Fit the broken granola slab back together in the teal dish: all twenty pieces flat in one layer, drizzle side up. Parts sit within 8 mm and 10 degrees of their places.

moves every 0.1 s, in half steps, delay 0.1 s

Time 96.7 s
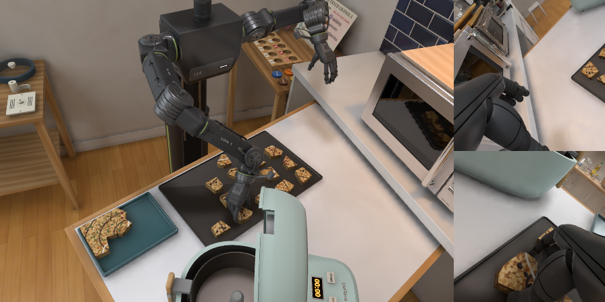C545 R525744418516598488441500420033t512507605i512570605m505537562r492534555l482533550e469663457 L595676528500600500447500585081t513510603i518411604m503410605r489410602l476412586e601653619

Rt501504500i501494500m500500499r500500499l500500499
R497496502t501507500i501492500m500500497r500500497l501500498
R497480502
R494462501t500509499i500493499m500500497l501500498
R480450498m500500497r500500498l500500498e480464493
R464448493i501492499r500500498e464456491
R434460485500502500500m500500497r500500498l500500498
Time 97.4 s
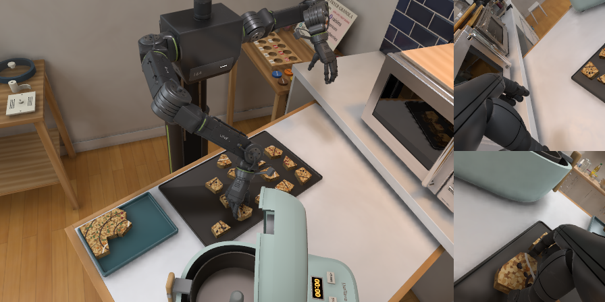C545 R524739418517598488441500420031t513509604i512568605m505537558r492533552l482533547e467660457 L595676528500600500447500585081t513510603i518411604m503410605r489410602l476412586e601653619

R407474480500504500500
R380484473m500500498r500501498l501501498
R362490469500504500500e386480488
R348492466500504500500e374480495
R344496466500506500500e372484503
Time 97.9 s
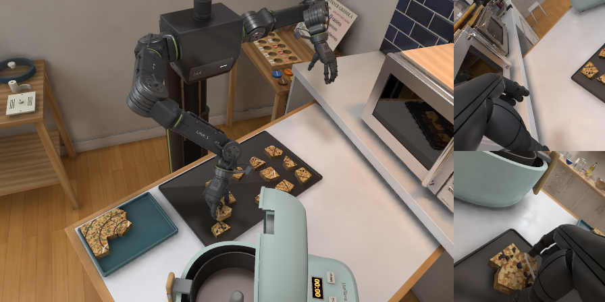C545 R504734413517598487439500421031t512509604i513568605m505537555r492534549l483534544e451653454 L595676528500600500447500585081t513510603i518411604m503410605r489410602l476412586e601653619

R342498467m500501499r500501499l499501499e376490510
R345500468502506499500e369506518
R345502468e367524526
R344504466501506502500e368534535
R341506465e373542544
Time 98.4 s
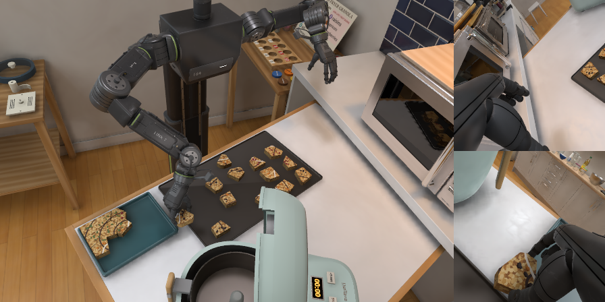C545 R477734406517598487437500423031t512509604i513568605m505538554r492535548l482535543e424652456 L595676528500600500447500585081t513510603i518411604m503410605r489410602l476412586e601653619

R344508466500506500500e383542550
R355508469e399538549
R371508473500504500500e422526545
R397508479e447516533
R424508484498502501500e467512526
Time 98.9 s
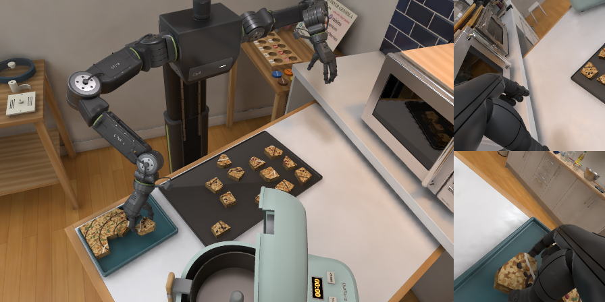C545 R445736399516598487434501425031t512509604i513568605m505538554r492535548l481535543e402659465 L594676528500600500447500585081t513510603i518411604m503410605r489410602l476412586e601653619

R456504491498502501500
R477502497
hold
hold
hold
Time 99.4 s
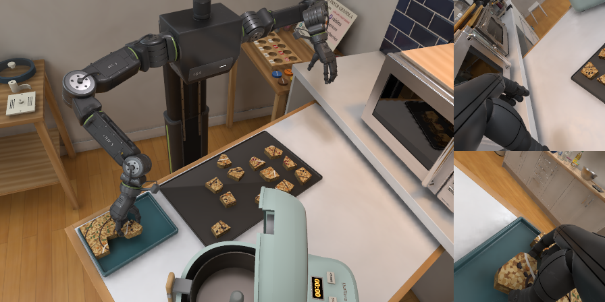C545 R437737397516598487434500425031t512509604i513568605m505538554r492535548l481535543e397661468 L595676528500600500447500585081t513510603i518411604m503410605r489410602l476412586e601652619

hold
Rt501507500
R502498503
hold
R502496503
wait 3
